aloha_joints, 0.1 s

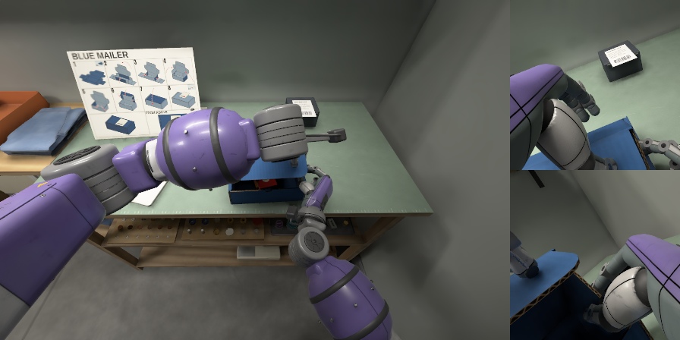R joints 18 15 -29 108 -72 -48 149, 522 -135 86, 91 32 -26, 39 -88 26, 0, tips 13 38 124, 20 53 124, 6 50 125, -10 44 56. L joints 89 15 -75 109 22 -91 91, 512 -90 171, 16 -25 -95, -99 -9 -14, 56, tips 16 -12 124, 21 -83 125, 4 -83 125, -12 -83 121. Torso joints 439. Base. Head 0 50. Camera 159 0 518, 64 0 -77, 0 -100 0
[1.554, 0.256, -1.312, 1.910, 0.387, -1.584, 1.593, 0.58, 0.016, -0.012, 0.124, 0.021, -0.083, 0.125, 0.004, -0.083, 0.125, -0.012, -0.083, 0.121, 0.322, 0.254, -0.498, 1.889, -1.257, -0.835, 2.599, 0.00, 0.013, 0.038, 0.124, 0.020, 0.053, 0.124, 0.006, 0.050, 0.125, -0.010, 0.044, 0.056, 0.439, 0.000, 0.000, 0.000, 0.001, 0.873]

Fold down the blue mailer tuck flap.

[1.545, 0.257, -1.302, 1.830, 0.469, -1.527, 1.562, 0.67, 0.013, -0.003, 0.124, 0.021, -0.083, 0.125, 0.004, -0.083, 0.125, -0.012, -0.083, 0.122, 0.324, 0.251, -0.500, 1.874, -1.270, -0.835, 2.617, 0.00, 0.008, 0.068, 0.109, 0.020, 0.039, 0.118, 0.006, 0.044, 0.122, -0.010, 0.043, 0.056, 0.439, 0.000, 0.000, 0.000, 0.001, 0.873]
